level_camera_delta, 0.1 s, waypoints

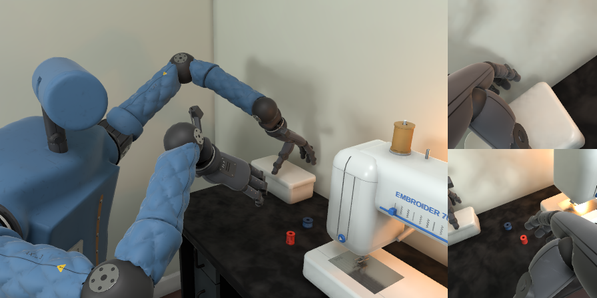R 10 421 835, -10 72 69, 97 22 -8, 96, tips 17 -26 116, 31 119 115, 6 120 116, -19 120 113. L 209 528 1145, 0 100 0, -85 0 -53, 96, tips 17 24 117, 30 -117 117, 6 -118 118, -19 -118 115. Camera 628, 0 38 93, 100 1 0

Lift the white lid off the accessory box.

R499500500498500500500t500499499i500500500m500500499r499500500 L503525502500500501500t500500499i500500500m500500500r500500499
